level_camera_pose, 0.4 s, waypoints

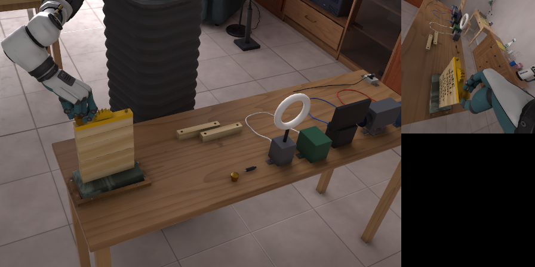R -262 697 893, 0 100 0, 100 0 -7, 22, tips 15 28 125, 24 64 126, 6 65 125, -10 40 66, -21 39 59. Base. Camera 968, 5 63 77, 100 -8 0
R435674473500600500600500493022t500500500i500500500m500500500r500500500l500500500 B500500500

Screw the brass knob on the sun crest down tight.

R434674473500600500598500481005t500510497i499493498m500496499r500500499l500501499
